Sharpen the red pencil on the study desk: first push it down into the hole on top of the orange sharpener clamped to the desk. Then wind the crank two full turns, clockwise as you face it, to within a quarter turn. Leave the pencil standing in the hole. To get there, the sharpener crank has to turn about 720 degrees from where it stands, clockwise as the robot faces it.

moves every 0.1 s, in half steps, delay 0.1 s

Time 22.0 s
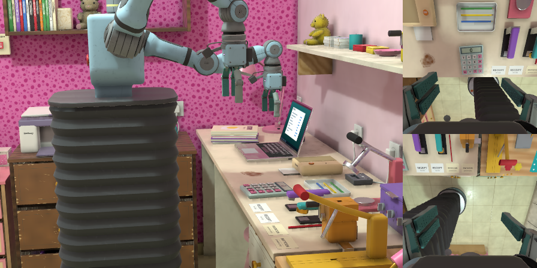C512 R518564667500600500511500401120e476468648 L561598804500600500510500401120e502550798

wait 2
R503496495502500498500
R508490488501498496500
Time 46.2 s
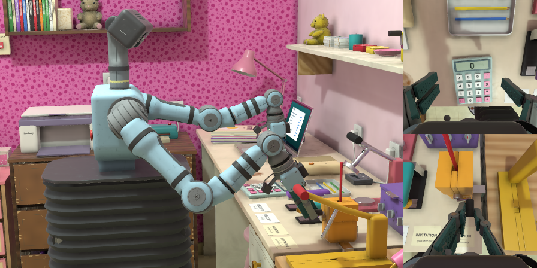C512 R570645668550587508512502401018e493629659 L568641805510599501510500401120e504599798

R503532481
R503544491
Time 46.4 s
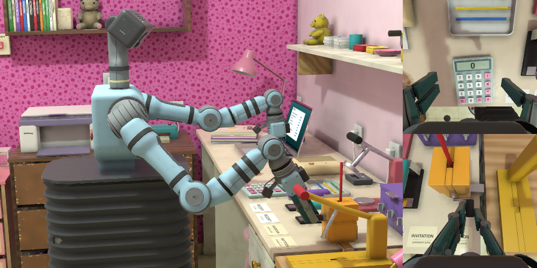C512 R570647666550587508512502401018e492630657 L568641805510599501510500401120e504599798

R501552504
R501558516
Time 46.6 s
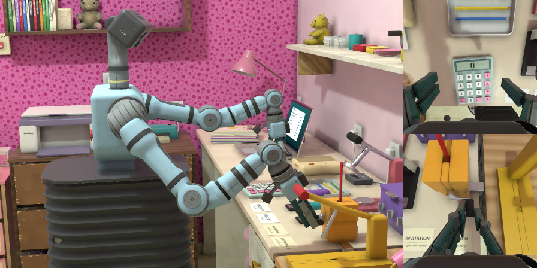C512 R570651666551586507511501401018e490631658 L568641805510599501510500401120e504599798

R498554525
R497546529 L502502502
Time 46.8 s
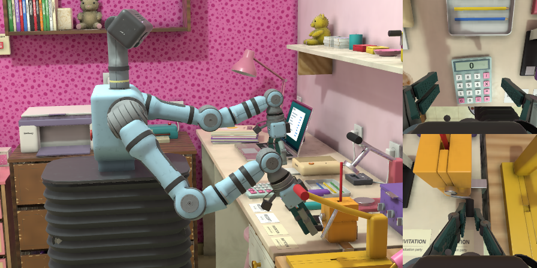C512 R570656668551586506511501401018e488634660 L568641804510599501510500401120e505599798

R497534533 L502502502
R498522535
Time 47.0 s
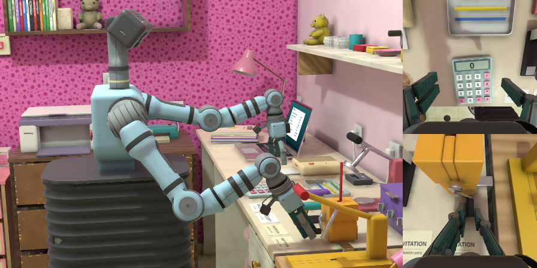C512 R570660671551585507512501401017e486636662 L568641804510599501510500401120e505599798

R498506539
R497492545
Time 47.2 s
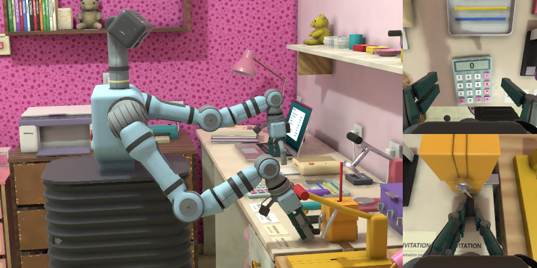C512 R569662674550586506511500401017e486638666 L568641804510599501510500401120e505599798

R497480553
R495472556
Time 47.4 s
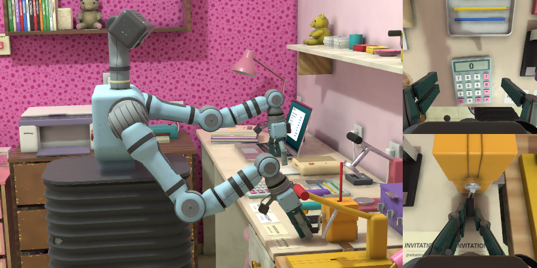C512 R569661679549587506511501401017e487639670 L568641804510599501510500401120e505599798

R496470547
R498470537
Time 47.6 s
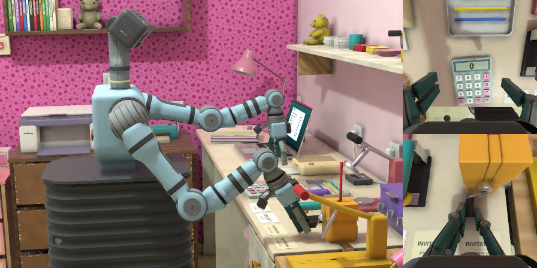C512 R568659684550587506511500401017e488639674 L568641804510599501510500401120e505599798

R499468520
R500460510
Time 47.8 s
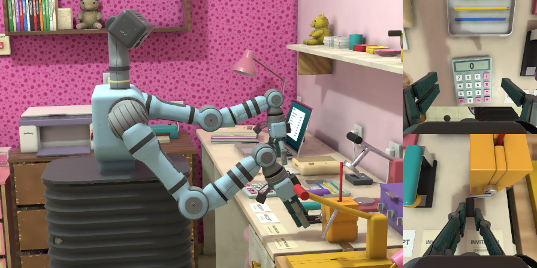C512 R568656686550587506510500401017e489639677 L568641804510599501510500401120e505599798

R502452498
R504444485
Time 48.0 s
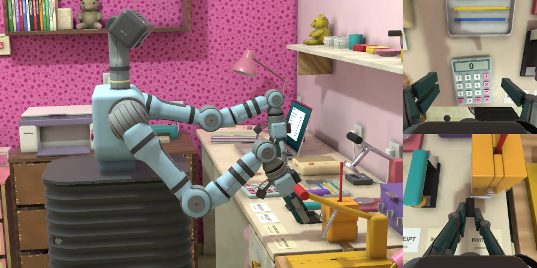C512 R568652686549587507511501401017e491637677 L568641804510600501510500401120e504599798

R504442475
R505450471
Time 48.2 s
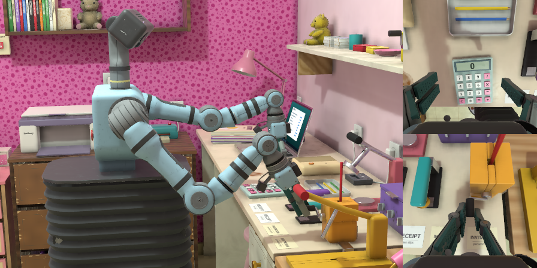C512 R568647685549587507512502401017e493635675 L568641805510599501510500401120e504599798

R507462468 L498498498
R505472467 L498498500
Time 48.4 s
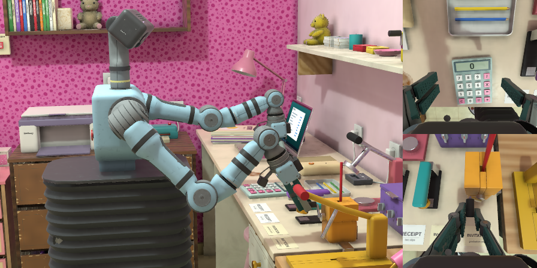C512 R569642682549587508512502401017e495632672 L568641804510599501510500401120e504599798

R505486467
R505494469 L500500500
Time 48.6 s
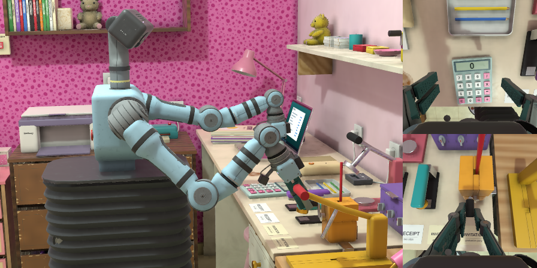C512 R569641679549587507512502401017e496631669 L568641804510599501510500401120e504599798

L498500500
L500500498
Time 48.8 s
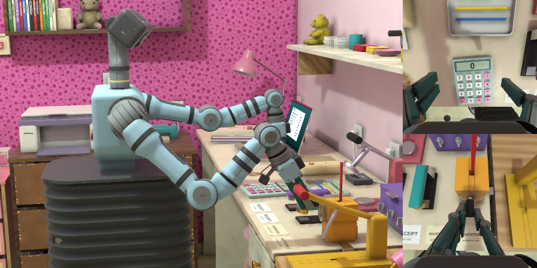C512 R569640677549587507512502401018e496630667 L568641805510599501510500401120e504599798

R502502489
hold
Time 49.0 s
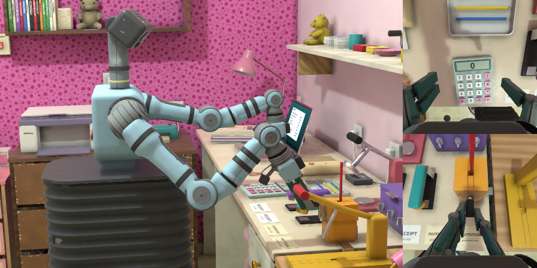C512 R569640676550587507512502401018e496630666 L568641805510599501510500401120e504599798

R500500498500500500500
hold
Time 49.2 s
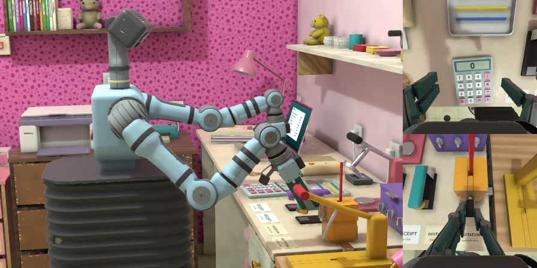C512 R569640676550586507511502401017e496630666 L568641805510599501510500401120e504599798

hold
hold
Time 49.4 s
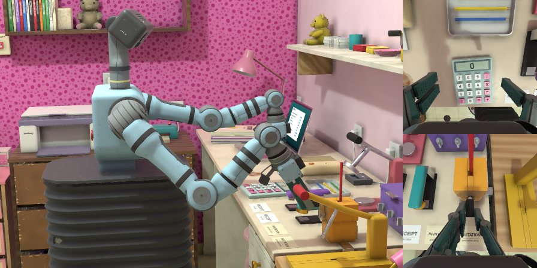C512 R569640676550586508511503401017e496630666 L568641804510599501510500401120e504599798

R500500498 L500498500
R500500500500500500500
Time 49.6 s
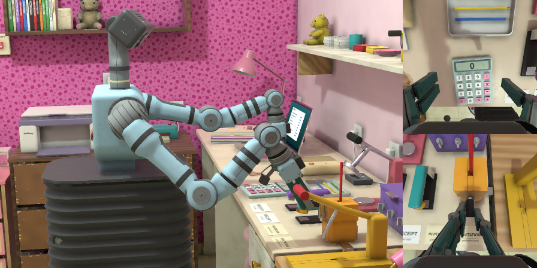C512 R569640676550586508512502401017e496630666 L568641805510599501510500401120e505599798

hold
hold
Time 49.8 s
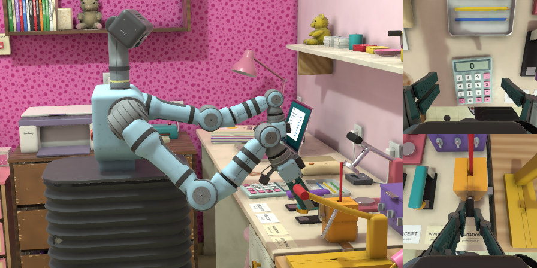C512 R569640676550586508512502401017e496630666 L568641804510599501510500401120e505599798

hold
R500500500500500500516
hold
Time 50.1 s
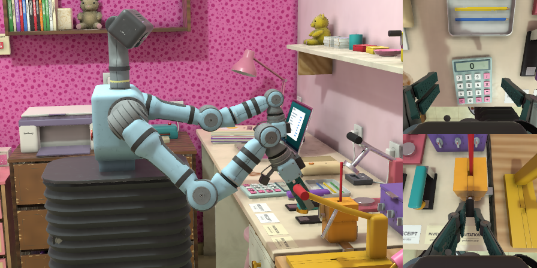C512 R569640676550586508512503401017e496630666 L568641804510599501510500401120e505599798

hold
hold
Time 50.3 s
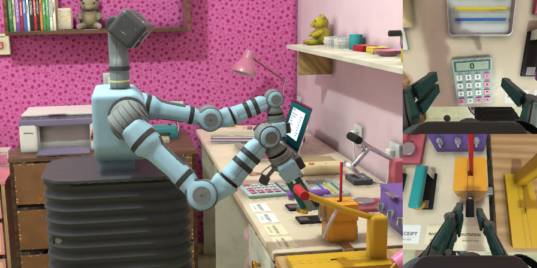C512 R569640676550586508512503401034e496630666 L568641804510599501510500401120e505599798

R496496499500500498504
R489486494496502490500
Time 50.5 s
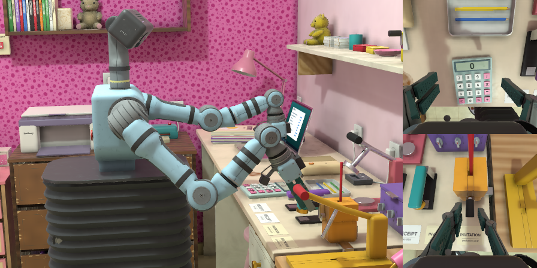C512 R569640676550586508512503401034e496630666 L568641804510599501510500401120e505599798

R480474489497502482505
R468462489500502474500
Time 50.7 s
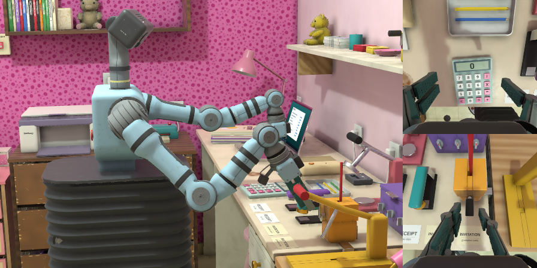C512 R568639676552585507511501401038e495631665 L568641804510599501510500401120e505599798

R460452492503500469505
R459452495505500469500
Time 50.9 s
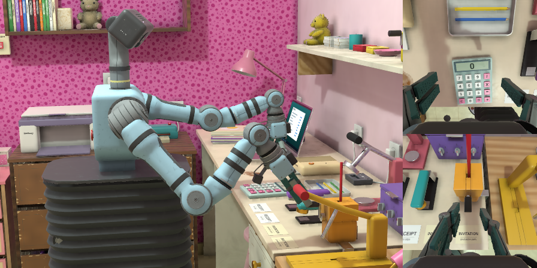C512 R565635675560580506510499401043e490633661 L568641804510600501510500401120e505599798

R463458496504500473500 L498500500
R475470498503498481500
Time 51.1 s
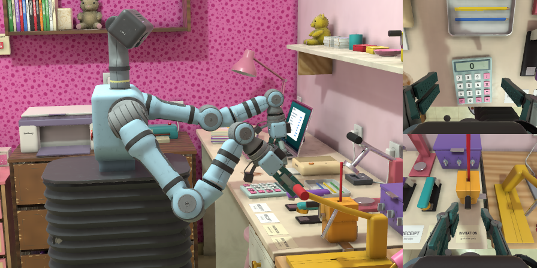C512 R560629674570571506510500400048e485634654 L568641804510599501510500401120e505599798

R486480500502498489500
hold
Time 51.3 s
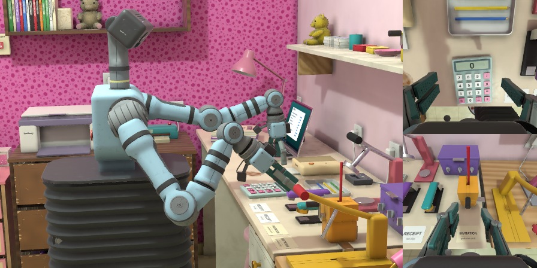C512 R557626674575566507510499400048e481633649 L568641804510600501510500401120e504599798

R498498500502500500503
hold
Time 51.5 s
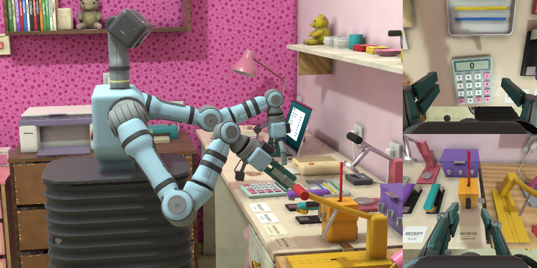C512 R557625674576564508510500401048e480633647 L568641804510599501510500401120e504599798

hold
hold
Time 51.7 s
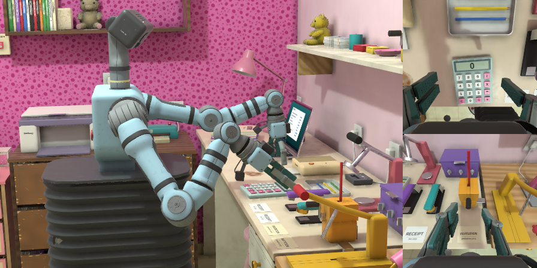C512 R557625674576564508510500401051e480633647 L568641804510599501510500401120e504599798

hold
hold
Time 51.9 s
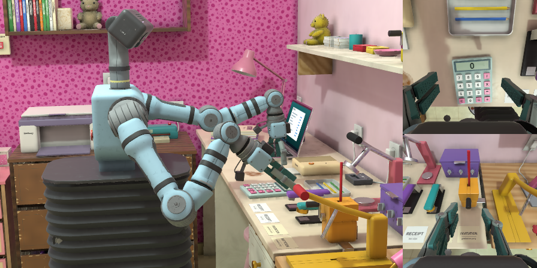C512 R557625674576564508510500401051e480633647 L568641804510599501510500401120e504599798

hold
hold
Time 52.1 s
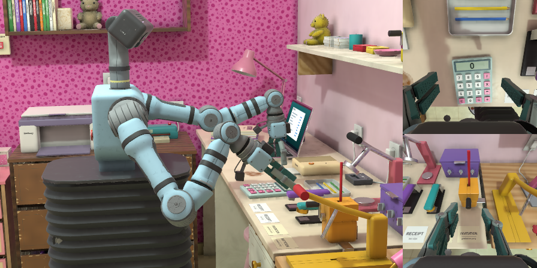C512 R557625674576564508510500401051e480633647 L568641804510599501510500401120e504599798

hold
hold
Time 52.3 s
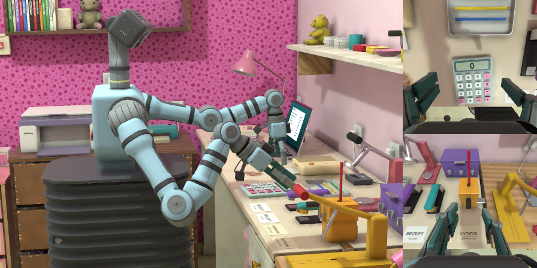C512 R557625674576564508510500401051e480633647 L568641804510599501510500401120e504599798

hold
hold
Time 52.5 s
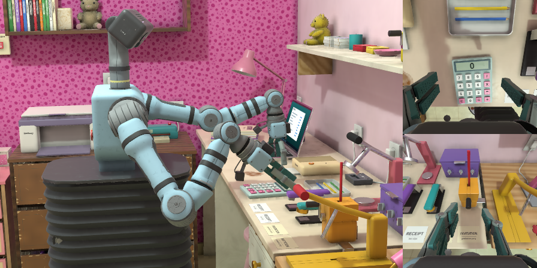C512 R557625674576564508510500401051e480633647 L568641804510599501510500401120e504599798

done
